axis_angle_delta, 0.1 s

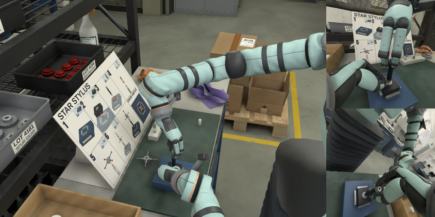R 457 -13 987, 0 0 -100, -68 74 0, 17, tips 12 24 104, 20 54 105, 5 54 106. L 456 6 927, 1 -74 -67, -100 -1 0, 0, tips 15 -34 104, 14 -45 104, 5 -37 59. Base. Camera 284 649 1649, 24 -77 -59, -96 -28 -2

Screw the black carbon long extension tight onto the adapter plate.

right position: 0.1 0.1 0.1; rotation: -0.01 0.01 1.00 22.2; gripper: 0.8; thumb: 0.0 0.5 0.0; index: 0.0 -0.5 0.0; middle: 0.0 -0.6 0.0
left position: 0.0 0.1 -0.3; rotation: 0.74 0.67 -0.02 0.2; thumb: -0.2 0.1 0.0; index: 0.0 -0.1 0.0; middle: 0.0 0.0 0.0
base: 0.0 0.0 0.0
